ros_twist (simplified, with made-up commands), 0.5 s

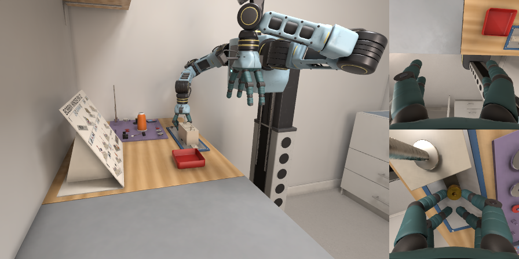R 319 -219 35, 0 0 -100, 94 -35 0, 23, tips 18 -19 131, 19 20 131, -19 11 129, -19 -11 129. L 286 361 292, 0 0 -100, 0 -100 0, 112, tips 19 66 131, 19 -66 131, -19 -66 131, -19 66 131. Base. Camera 658 1001 406, -30 -91 -29, -95 31 2

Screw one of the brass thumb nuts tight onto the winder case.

right_twist: {linear: {x: 0.017, y: 0.001, z: 0.000}, angular: {x: 0.00, y: -0.01, z: 0.92}}
right_gripper: {position: 0.014}
right_thumb: {thumb_x: 0.000, thumb_y: 0.010, thumb_z: -0.002}
right_index: {index_x: 0.000, index_y: -0.015, index_z: -0.003}
right_middle: {middle_x: 0.000, middle_y: -0.009, middle_z: -0.002}
right_ring: {ring_x: 0.000, ring_y: 0.009, ring_z: -0.002}
left_twist: {linear: {x: 0.000, y: 0.000, z: 0.000}, angular: {x: 0.00, y: 0.00, z: 0.00}}
left_gripper: {position: 0.112}
left_thumb: {thumb_x: 0.000, thumb_y: 0.000, thumb_z: 0.000}
left_index: {index_x: 0.000, index_y: 0.000, index_z: 0.000}
left_middle: {middle_x: 0.000, middle_y: 0.000, middle_z: 0.000}
left_ring: {ring_x: 0.000, ring_y: 0.000, ring_z: 0.000}
cmd_vel: {linear: {x: 0.000, y: 0.000}, angular: {z: 0.000}}
